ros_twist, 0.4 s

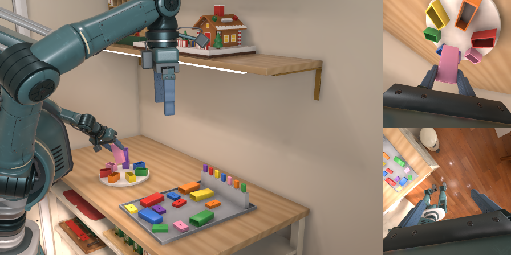R 388 -284 539, 0 0 -100, 0 -100 0, 110. L 316 596 143, 55 43 -71, -79 55 -27, 45. Base. Camera 245 -1128 737, 23 93 -28, 97 -24 -1

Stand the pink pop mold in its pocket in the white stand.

right_twist: {linear: {x: 0.000, y: 0.000, z: 0.000}, angular: {x: 0.00, y: 0.00, z: 0.00}}
right_gripper: {position: 0.110}
left_twist: {linear: {x: -0.059, y: 0.132, z: -0.037}, angular: {x: 0.47, y: 0.38, z: -0.54}}
left_gripper: {position: 0.041}
cmd_vel: {linear: {x: 0.000, y: 0.000}, angular: {z: 0.000}}
